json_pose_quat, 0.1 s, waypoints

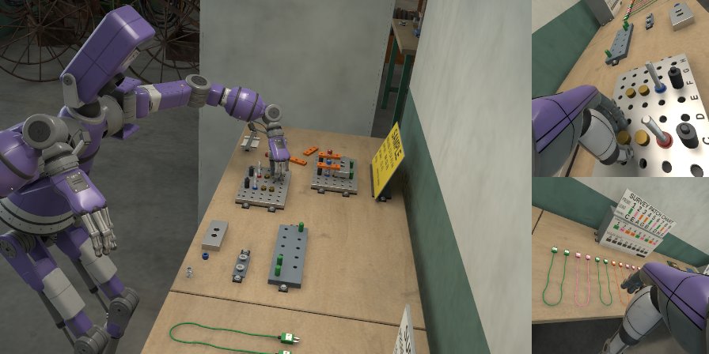R 375 -406 318, 0 0 -100, 92 -38 0, 96, tips 15 -12 123, 21 106 124, 4 106 125, -13 107 122. L 508 492 38, 0 0 -100, -65 76 0, 29, tips 15 -24 125, 24 -68 125, 6 -69 125, -10 -41 65. Base. Camera 939 -1139 954, -24 84 -48, 95 31 7
{"right": {"position": [0.375, -0.406, 0.318], "rotation": [0.001, -0.831, -0.556, -0.002], "gripper": 0.096, "thumb": [0.015, -0.012, 0.123], "index": [0.021, 0.106, 0.124], "middle": [0.004, 0.106, 0.125], "ring": [-0.013, 0.107, 0.122]}, "left": {"position": [0.508, 0.492, 0.038], "rotation": [0.001, -0.344, 0.939, 0.002], "gripper": 0.029, "thumb": [0.015, -0.024, 0.125], "index": [0.024, -0.068, 0.125], "middle": [0.006, -0.069, 0.125], "ring": [-0.010, -0.041, 0.065]}, "base": [0.000, 0.000, 0.000]}

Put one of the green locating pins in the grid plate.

{"right": {"position": [0.375, -0.406, 0.319]}, "left": {"position": [0.508, 0.492, 0.040], "rotation": [0.000, -0.351, 0.936, 0.000], "middle": [0.006, -0.068, 0.125], "ring": [-0.010, -0.040, 0.066]}}
